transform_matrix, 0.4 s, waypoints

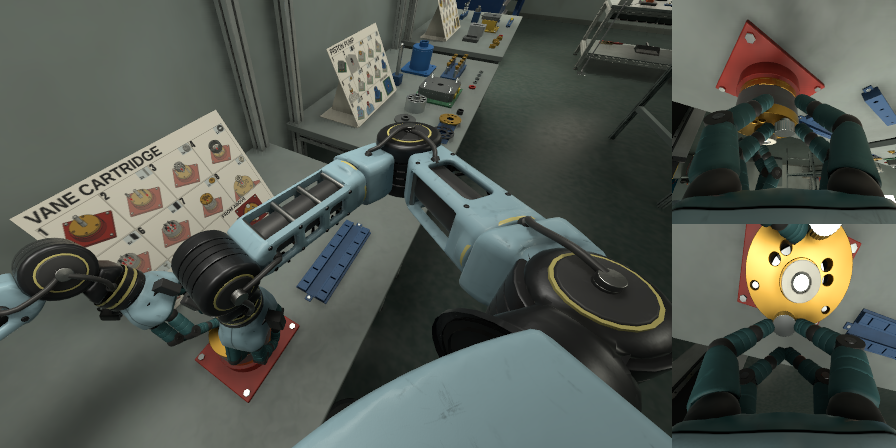R 301 -27 114, 0 0 -100, 68 -73 0, 17, tips 18 -16 130, 19 17 130, -19 6 130, -19 -4 131. L 401 39 105, -20 -42 -88, 90 -44 0, 21, tips 19 18 131, 19 -19 131, -19 -19 131, -19 21 131. Base. Camera 117 -45 574, 53 -38 -76, -58 -81 0
right matrix: 0.731 0.682 0.000 0.301 0.682 -0.731 -0.003 -0.027 -0.002 0.002 -1.000 0.114; gripper: 0.017; thumb: 0.018 -0.016 0.130; index: 0.019 0.017 0.130; middle: -0.019 0.006 0.130; ring: -0.019 -0.004 0.131
left matrix: 0.386 0.900 -0.202 0.401 0.795 -0.436 -0.422 0.039 -0.468 0.002 -0.884 0.105; gripper: 0.021; thumb: 0.019 0.018 0.131; index: 0.019 -0.019 0.131; middle: -0.019 -0.019 0.131; ring: -0.019 0.021 0.131
base: 0.000 0.000 0.000

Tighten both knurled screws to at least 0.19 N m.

right matrix: 0.736 0.677 0.002 0.301 0.677 -0.736 -0.003 -0.027 -0.001 0.003 -1.000 0.115; gripper: 0.002; thumb: 0.019 0.007 0.119; index: 0.011 -0.019 0.106; middle: -0.019 -0.027 0.105; ring: -0.019 0.030 0.104
left matrix: 0.388 0.900 -0.201 0.401 0.796 -0.437 -0.419 0.039 -0.465 0.002 -0.885 0.105; gripper: 0.006; thumb: 0.019 0.011 0.131; index: 0.019 -0.011 0.131; middle: -0.019 -0.018 0.130
